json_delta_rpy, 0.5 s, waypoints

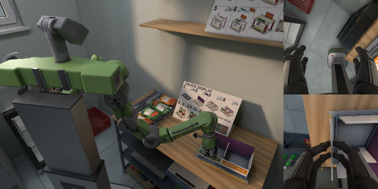R 140 -685 90, -8 -21 -97, 92 -39 1, 0, tips 18 -5 146, 18 9 146, -18 9 145, -18 -4 145. L 611 172 185, 0 0 -100, 0 -100 0, 126, tips 18 74 147, 18 -74 147, -18 -74 147, -18 74 147. Base. Camera -556 -487 931, 81 21 -54, 22 -97 -5

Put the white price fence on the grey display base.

{"right": {"position": {"x": 7.6, "y": -6.5, "z": -16.9}, "rotation": {"roll": -5.0, "pitch": -5.9, "yaw": 0.6}, "thumb": {"thumb_x": -0.5, "thumb_y": 23.1, "thumb_z": -14.0}, "index": {"index_x": 1.0, "index_y": -33.8, "index_z": -22.8}, "middle": {"middle_x": 1.0, "middle_y": -32.0, "middle_z": -20.0}, "ring": {"ring_x": 1.0, "ring_y": 31.0, "ring_z": -21.0}}, "left": {"position": {"x": 0.4, "y": 0.0, "z": 1.2}}}
